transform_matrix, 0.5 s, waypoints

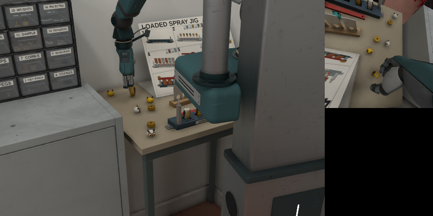R 611 225 73, 56 -23 -80, -74 30 -60, 27, tips 15 28 125, 22 69 99, 5 72 105. Base. Camera -693 450 551, 88 -23 -42, -27 -96 -2
matrix: -0.374 -0.742 0.557 0.611 -0.928 0.298 -0.225 0.225 0.001 -0.601 -0.799 0.073; gripper: 0.027; thumb: 0.015 0.028 0.125; index: 0.022 0.069 0.099; middle: 0.005 0.072 0.105
base: 0.000 0.000 0.000

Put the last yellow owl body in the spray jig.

matrix: -0.366 -0.744 0.559 0.612 -0.930 0.292 -0.221 0.224 0.002 -0.601 -0.799 0.040; thumb: 0.015 0.028 0.124; index: 0.023 0.069 0.099
